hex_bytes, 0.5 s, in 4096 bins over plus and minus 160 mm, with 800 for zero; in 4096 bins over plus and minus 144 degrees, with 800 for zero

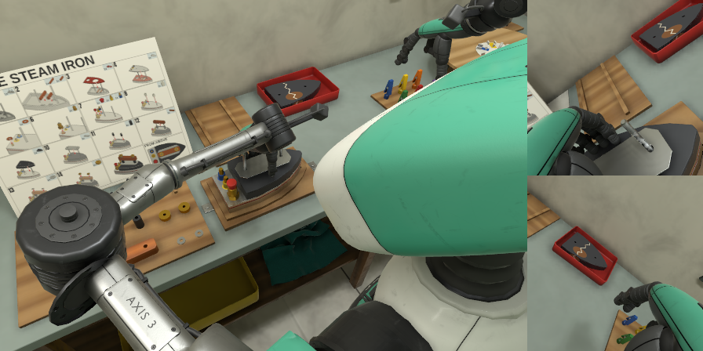R 322 413 652, 0 100 1, -45 -1 89, 96, tips 15 -12 123, 24 106 124, 6 106 125, -10 40 66, -21 40 59. L -10 571 552, 7 100 5, 44 2 -90, 61, tips 15 -11 124, 21 -84 126, 4 -90 125, -13 -88 121, -27 -89 109. Base. Camera 655, -1 75 67, 100 2 0

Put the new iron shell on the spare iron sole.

80080080080080080000080080080080080080080080080080080080080080080083A7FA54880080080074C7F38678017FE7F87FB80183080080086F8017F886F804800800800
